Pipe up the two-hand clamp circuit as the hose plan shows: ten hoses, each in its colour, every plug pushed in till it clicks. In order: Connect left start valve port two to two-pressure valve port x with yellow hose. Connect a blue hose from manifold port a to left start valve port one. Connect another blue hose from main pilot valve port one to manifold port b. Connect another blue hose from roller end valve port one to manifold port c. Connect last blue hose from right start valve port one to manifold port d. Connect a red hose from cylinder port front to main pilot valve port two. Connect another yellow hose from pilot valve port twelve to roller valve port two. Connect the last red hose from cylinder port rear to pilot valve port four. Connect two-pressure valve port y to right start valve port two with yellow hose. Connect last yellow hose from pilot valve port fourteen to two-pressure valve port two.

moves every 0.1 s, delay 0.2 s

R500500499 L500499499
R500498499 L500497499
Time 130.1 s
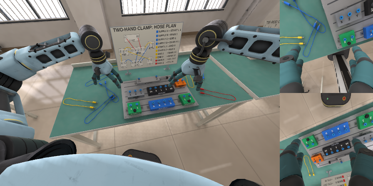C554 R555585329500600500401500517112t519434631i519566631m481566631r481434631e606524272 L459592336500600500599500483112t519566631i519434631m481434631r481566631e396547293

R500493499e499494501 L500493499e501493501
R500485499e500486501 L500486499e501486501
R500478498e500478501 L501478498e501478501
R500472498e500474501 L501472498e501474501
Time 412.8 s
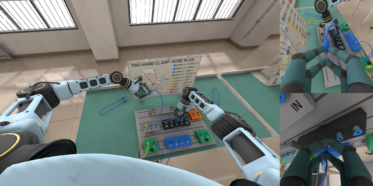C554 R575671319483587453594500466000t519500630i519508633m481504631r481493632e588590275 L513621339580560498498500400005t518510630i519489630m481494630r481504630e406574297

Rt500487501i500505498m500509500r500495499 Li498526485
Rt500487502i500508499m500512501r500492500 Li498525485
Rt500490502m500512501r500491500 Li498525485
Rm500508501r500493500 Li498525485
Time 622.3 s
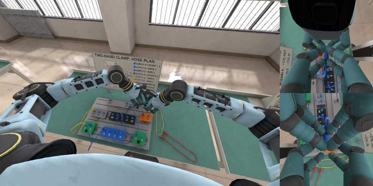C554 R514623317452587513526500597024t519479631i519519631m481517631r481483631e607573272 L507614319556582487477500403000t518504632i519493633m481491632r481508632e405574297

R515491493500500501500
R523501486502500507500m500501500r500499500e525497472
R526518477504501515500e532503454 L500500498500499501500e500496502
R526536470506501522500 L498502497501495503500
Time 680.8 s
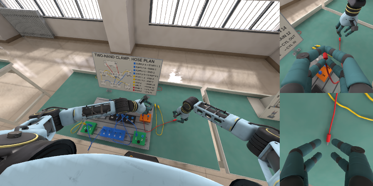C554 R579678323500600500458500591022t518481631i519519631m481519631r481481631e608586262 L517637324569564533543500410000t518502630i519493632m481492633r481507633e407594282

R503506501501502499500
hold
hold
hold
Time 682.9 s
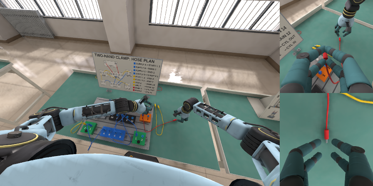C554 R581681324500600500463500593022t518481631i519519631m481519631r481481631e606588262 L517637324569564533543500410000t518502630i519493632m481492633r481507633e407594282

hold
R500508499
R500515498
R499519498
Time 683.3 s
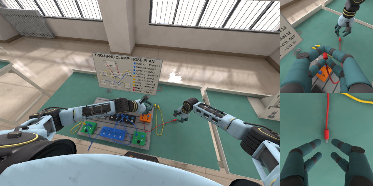C554 R581682324500600500463500593022t518481631i519519631m481519631r481481631e606588263 L517637324569564533543500410000t518502630i519493632m481492633r481507633e407595282

R499518498
R499515499
R500512499t500504500i500495500m500495500r500505500
R500507499
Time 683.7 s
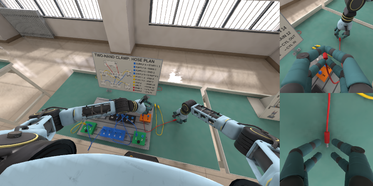C554 R581689324500600500463500593022t518481631i519519631m481519631r481481631e602591264 L517637324569564533543500410000t518502630i519493632m481492633r481507633e407594282

Rt500504500i500495500m500495500r500505500
Rt500504500i500495500m500495500r500505500
Rt500504500i500495500m500495500r500505500
Rt500504500i500495500m500495500r500505500
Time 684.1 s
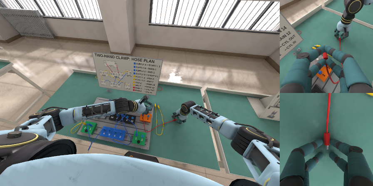C554 R581690324500600500463500593013t518486631i519515631m481513631r481486631e601592264 L517637324569564533543500410000t518502630i519493632m481492633r481507633e407595282

Rt500499500i500500501m500495500r500505500
R500502498t500499500i500501500m500495500r500505500
Rm500495500r500505500
Rt500501500i500498500m500499500r500501500
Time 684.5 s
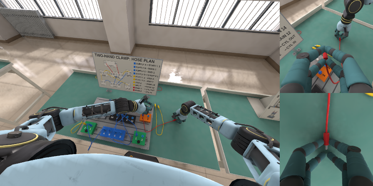C554 R581690324500600500463500593011t518486631i519513631m481507631r481492631e601592264 L517637324569564533543500410000t518502630i519493632m481492633r481507633e407595282

Rt500508497i500487495m500490495r500510495
Rt500515493i500477489m500480488r500520488
R500500498t500518491i500472484m500474483r500526483
R500493498e504494502
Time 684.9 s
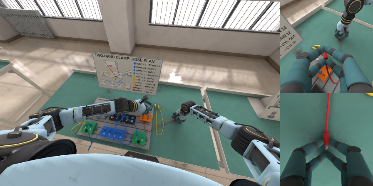C554 R581690324500600500463500593007t518488630i519511630m481505630r481494630e601592264 L517637324569564533543500410000t518502630i519493632m481492633r481507633e407595282

R500483498
R499470500r500524485
R498460500499501501500i500474485 L499498499500501500500
R497448501499502502500 L498493500499504502500
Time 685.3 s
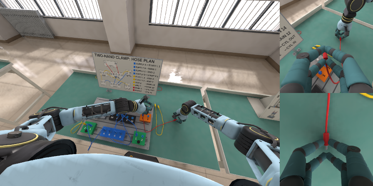C554 R581685324500600501463500593006t518489630i519511630m481505630r481495630e604589263 L517638323569564533543500410000t518502630i519493632m481492633r481507633e407595281

R496437503499502503500 L497485502498509505500
R495429504498502503500 L495473505497518511500
R494425504498503504500 L493463506496526515500
R494423504498503504500e515472500 L491459508497535519500
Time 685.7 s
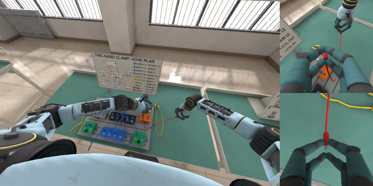C554 R579661325497600500466499594006t518489630i519511630m481505630r481495630e612581261 L516632325567571522530501405000t518502630i519493632m481492633r481507633e406589287

R493423505498504505500e512472502 L490462507498541520500
R490423507497505506500 L488468507500546519500
R486425510497507508500 L487474506502547518500
R477431517496511512500 L485480506505548516500
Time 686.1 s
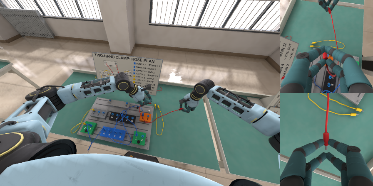C554 R577637327492600499470499595006t518489630i519511630m481505630r481495630e617571260 L512621327554584494488501401000t518502630i519493632m481492632r481507633e412576300

R468440525496515517500 L483485506507548515500
R457455534496520524500 L481489506509548514500
R449472540498524530500 L480492506511547512500
R446491542500525535500 L479493507513547510500
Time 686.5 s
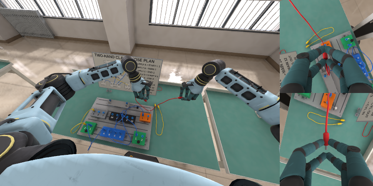C554 R566615335473596497487499599006t518489630i519511630m481505630r481495630e614568267 L506615329528593477434501425000t518502630i519493632m481492632r481507633e422570308

R447505541503525537500e481527508 L477495507514547508500
R452515537505523536500e482532501 L476496508514548506500
R459520531507520531500e483533497 L475499509514548504500
R470521522506514522500 L474501511514548502500
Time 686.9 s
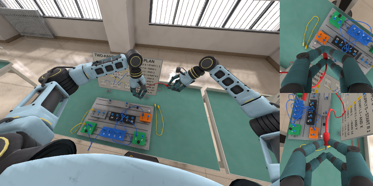C554 R546615350436576511517500599006t518489630i519511630m481505630r481495630e606576271 L498613331506598483403502474000t518502630i519493632m481492632r481507633e424565309

R480520514505509513500 L472502512513548500500
R489513506503505506500 L472504514512548498500e474493491
L472506515511548496500
L472508516510548494500
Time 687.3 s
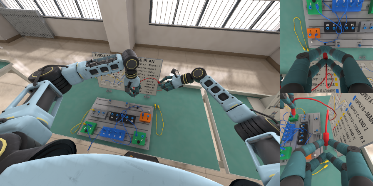C554 R538621357424561523530501596006t518489630i519511630m481505630r481495630e602584270 L488614336500600499406501534000t518502630i519493632m481492633r481507633e417562307

R500500499 L473509517509548493500
L473513519508548492500
L474518521506548491500
L475527522505547491500
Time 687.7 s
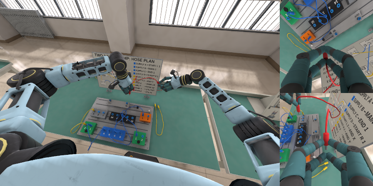C554 R538622357424560524531500595006t518489630i519511630m481505630r481495630e602584270 L478619344513599507448501586000t518502630i519493632m481492633r481507633e406562301

L477535521503544491500
L481543518502537492500
L486549514501528493500e507516500
L491552509501519495500e512518503
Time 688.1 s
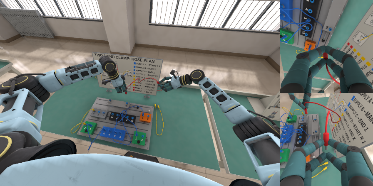C554 R538622357424560524531500595006t518489630i519511630m481505630r481495630e602584270 L470632352526597499498501600000t518502630i519493632m481492633r481507633e403566297

L494553505501512497500e514519503
L496553502501508498500e516521503
L497551501501506498500e517521503
L498543501501504499500
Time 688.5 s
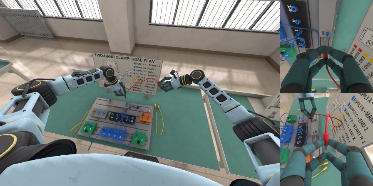C554 R538622357424560524531500595006t518489630i519511630m481505630r481495630e602584270 L467651354530595495514501599000t518502630i519493632m481492633r481507633e407573298

L498533501501503499500
L499519500
L500508499
hold
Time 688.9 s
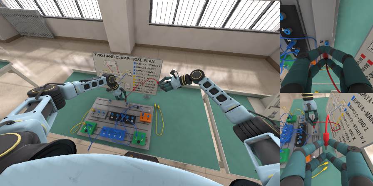C554 R538622357424560524531500595006t518489630i519511630m481505630r481495630e602584270 L467662355531595494518500598000t518502630i519493632m481492633r481507633e411578298

L501500498
hold
hold
hold
L501498499
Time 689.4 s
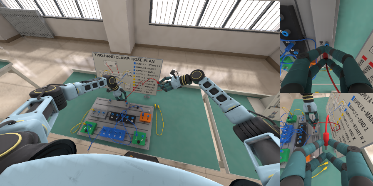C554 R538622357424560524531500595006t518489630i519511630m481505630r481495630e602584270 L467662355530595495518500598000t518502630i519493632m481492633r481507633e412578298

hold
L501498499
hold
hold
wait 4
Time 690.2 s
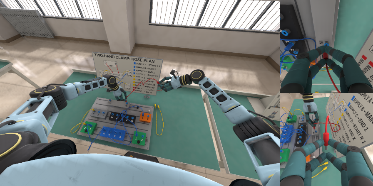C554 R538622357424560524531500595006t518489630i519511630m481505630r481495630e602584270 L467662355531595495517500598000t518502630i519493632m481492633r481507633e412578299

hold
hold
hold
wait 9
L500505501499500497500
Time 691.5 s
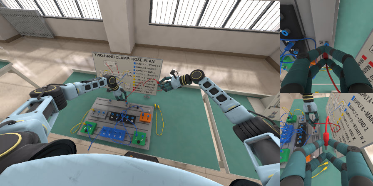C554 R538622357424560524531500595006t518489630i519511630m481505630r481495630e602584270 L467662355531595495517500598000t518502630i519493632m481492633r481507633e412578299

L501510503499500495500
L501512503
L500510501500500497500
L500508499
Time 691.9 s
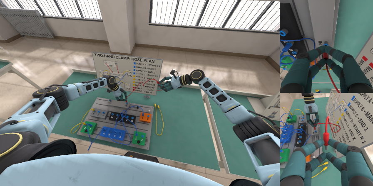C554 R538622357424560524531500595006t518489630i519511630m481505630r481495630e602584270 L467665356534594494518500598000t518502630i519493632m481492633r481507633e414580299

L500506498
hold
L500501498
hold
